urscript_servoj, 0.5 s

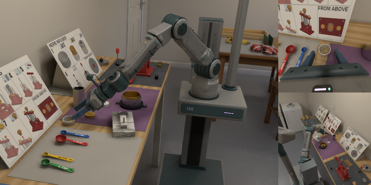R joints 36 45 -6 86 -81 23 -74, 553 -544 52, 21 -75 -62, -96 -28 1, 67. Torso joints 466. Base. Camera 1668 -103 651, -91 -14 -39, -17 98 4
servoj([0.6261, 0.7906, -0.1119, 1.5076, -1.4095, 0.4030, -1.2984])
rq_move(100)
set_torso([0.466])
set_base([0.000, 0.000, 0.0000])

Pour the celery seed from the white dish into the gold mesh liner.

servoj([0.6474, 0.8889, -0.1288, 1.4135, -1.4304, 0.3635, -1.2790])
set_base([0.000, 0.000, -0.0006])
